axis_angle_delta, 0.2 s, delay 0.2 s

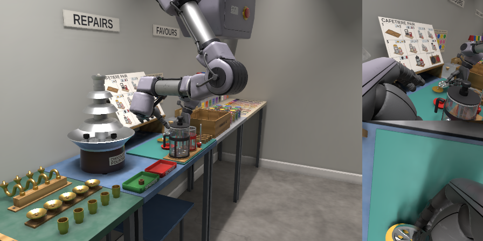R 456 -328 61, 31 84 -45, -10 -44 -89, 0, tips 15 40 123, 21 52 125, 5 52 124, -12 43 56, -28 40 50. L 200 81 241, -6 -73 -68, -92 31 -25, 96, tips 15 10 124, 26 -103 125, 5 -104 125, -16 -104 121, -39 -101 104. Base. Camera -552 973 513, 57 -79 -23, -81 -59 1

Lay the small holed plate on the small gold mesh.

right position: 1.3 2.9 -1.5; rotation: 0.79 0.56 -0.25 0.4; gripper: 0.0; thumb: 0.1 1.0 -0.4; index: -0.1 -0.6 -0.2; middle: 0.0 -0.5 -0.2; ring: 0.0 0.0 0.0; little: 0.0 -0.1 0.0
left position: 0.1 0.0 0.0; rotation: 0.63 0.77 0.04 0.1; thumb: 0.0 0.0 0.0; index: 0.0 -0.2 0.0; middle: 0.0 0.0 0.0; ring: 0.0 0.0 0.0; little: -0.1 0.0 0.0
base: 0.0 0.0 0.0
